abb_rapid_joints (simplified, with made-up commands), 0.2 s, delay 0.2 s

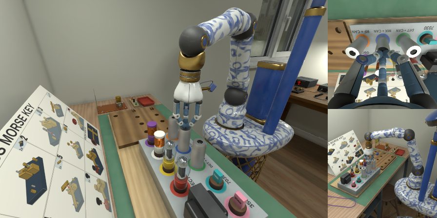R joints -24 15 -1 91 0 75 -38, 467 167 174, -1 -1 -100, 49 87 -1, 0, tips 0 -7 148, 7 4 148, -6 4 148. Torso joints 577. Base. Camera 704 531 434, -36 -83 -44, -92 39 1
MoveAbsJ [-23.7,14.8,-1.5,90.7,0.0,75.1,-38.3], v10, fine, tool0;
g_MoveTo 0.0;
Set_thumb [0.0,-7.0,148.0];
Set_index [7.5,4.3,147.5];
Set_middle [-5.9,4.2,148.2];
Set_torso [576.7];
Set_base [0.0,0.0,0.0];

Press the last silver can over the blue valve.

MoveAbsJ [-23.6,15.6,-1.4,92.6,0.0,72.4,-38.3], v40, fine, tool0;
g_MoveTo 7.0;
Set_thumb [0.0,13.2,136.1];
Set_index [-14.4,-8.2,131.0];
Set_middle [17.7,-10.2,130.0];
